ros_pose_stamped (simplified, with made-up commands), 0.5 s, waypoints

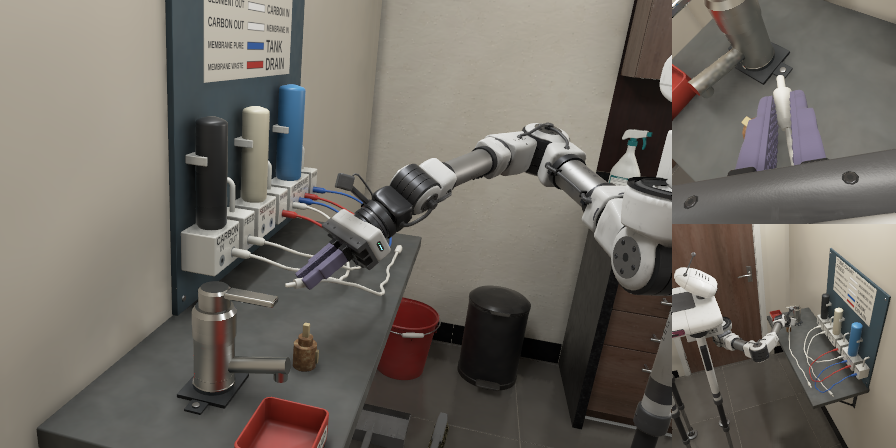R 745 79 122, 62 54 -57, 66 -75 1, 12. Camera 569 839 466, 17 -93 -31, -98 -20 7
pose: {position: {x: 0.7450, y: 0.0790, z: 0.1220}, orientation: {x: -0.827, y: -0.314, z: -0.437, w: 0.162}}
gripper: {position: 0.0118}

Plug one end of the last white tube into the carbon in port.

pose: {position: {x: 0.8147, y: 0.0314, z: 0.1313}, orientation: {x: -0.881, y: -0.049, z: -0.469, w: 0.028}}
gripper: {position: 0.0004}
